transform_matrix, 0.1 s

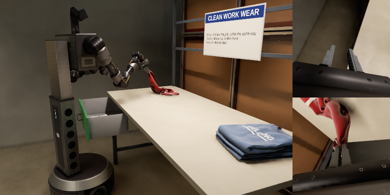R 668 -172 1039, 67 6 -74, -56 69 -46, 5. L 507 234 958, 64 0 -76, -22 -96 -19, 34. Base. Camera -856 -1766 1340, 66 71 -24, 73 -69 -1
right matrix: -0.481 -0.564 0.672 0.668 -0.725 0.687 0.057 -0.172 -0.494 -0.459 -0.739 1.039; gripper: 0.005
left matrix: 0.732 -0.220 0.645 0.507 -0.289 -0.957 0.002 0.234 0.617 -0.188 -0.765 0.958; gripper: 0.034
base: 0.000 0.000 0.000

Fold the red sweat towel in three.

right matrix: -0.389 -0.569 0.725 0.657 -0.797 0.602 0.045 -0.163 -0.462 -0.560 -0.688 1.061; gripper: 0.000
left matrix: 0.732 -0.220 0.645 0.506 -0.289 -0.957 0.002 0.234 0.617 -0.188 -0.764 0.959
